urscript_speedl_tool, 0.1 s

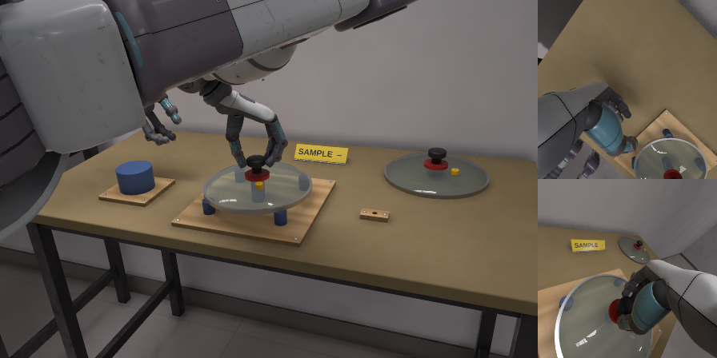R -51 406 986, 0 100 -1, 98 0 20, 40, tips 21 27 153, 34 87 154, 8 87 155. L -269 373 1140, 67 57 -47, 46 -82 -33, 43, tips 21 -27 153, 30 -89 155, 6 -90 154. Camera 525, -2 42 91, 100 5 0

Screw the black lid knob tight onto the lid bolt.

speedl(in_tool([0.006, 0.011, -0.003, -0.07, 0.03, -2.12]), a=5) # right
rq_move(159) # right
set_thumb([0.000, 0.000, 0.000]) # right
set_index([0.000, 0.000, 0.000]) # right
set_middle([0.000, 0.000, 0.000]) # right
speedl(in_tool([0.001, 0.000, 0.000, 0.00, 0.00, 0.00]), a=5) # left
rq_move(164) # left
set_thumb([0.000, 0.000, 0.000]) # left
set_index([0.000, 0.000, 0.000]) # left
set_middle([0.000, 0.000, 0.000]) # left
